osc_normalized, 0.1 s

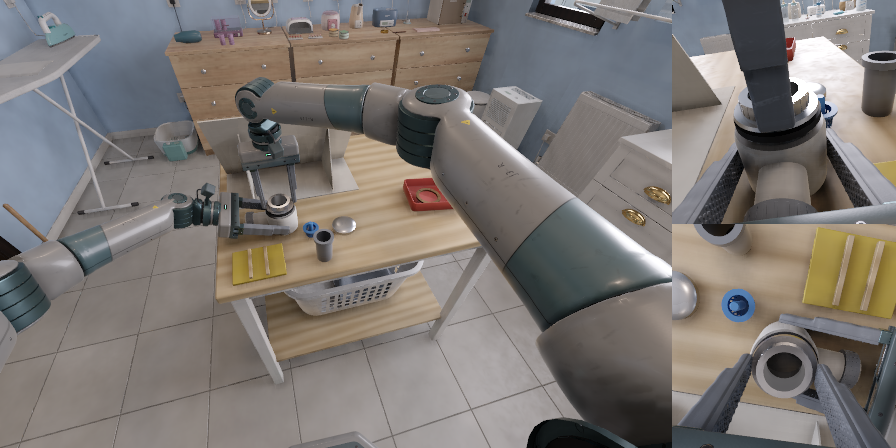R 717 31 99, 0 -1 -100, -10 99 -1, 68. L 716 31 29, 6 -94 -34, -100 -7 0, 83. Camera 136 -13 593, 68 -13 -72, -18 -98 0

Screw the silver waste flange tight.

[0.000, 0.000, -0.006, 0.000, 0.000, 0.000, 0.56, 0.000, 0.000, 0.000, 0.000, 0.000, 0.000, -0.15]
